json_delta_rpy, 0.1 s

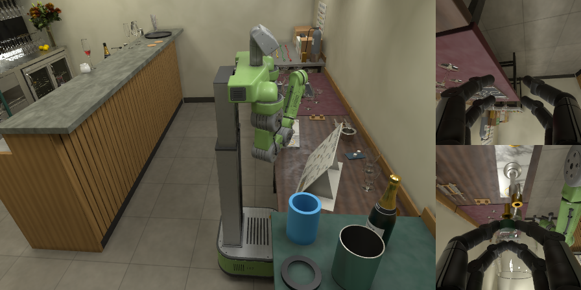R 257 304 341, 6 74 -68, -100 6 -3, 18, tips 19 -18 146, 18 16 146, -18 4 146, -18 -7 146. L 62 756 119, 16 69 -71, -97 23 0, 42, tips 18 29 147, 18 -29 147, -18 -28 146, -18 28 146. Base. Camera 53 -1322 1022, -15 83 -53, 99 13 -7

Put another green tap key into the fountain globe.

{"right": {"position": {"x": -4.2, "y": 1.0, "z": -0.4}, "rotation": {"roll": -0.3, "pitch": -0.2, "yaw": 0.4}, "grip": 0.03}, "left": {"grip": 0.33}}
